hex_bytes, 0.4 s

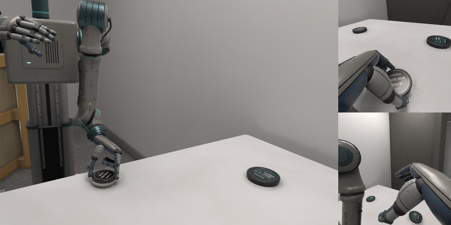R -346 36 768, 75 56 35, 64 -50 -58, 93, tips 15 -10 122, 21 103 119, 4 105 123, -13 105 119, -28 101 98. L -183 436 772, -6 82 -56, -99 1 12, 45, tips 15 1 122, 15 -86 123, 7 -33 78, -8 -29 70, -17 -31 62. Camera 465, 1 27 96, 100 -5 0

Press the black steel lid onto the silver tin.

80080080080080080000080080080080080080080080080080080080080080080084580278C800800800ACB8008008008008008008008007ED8027FE7E8800800800
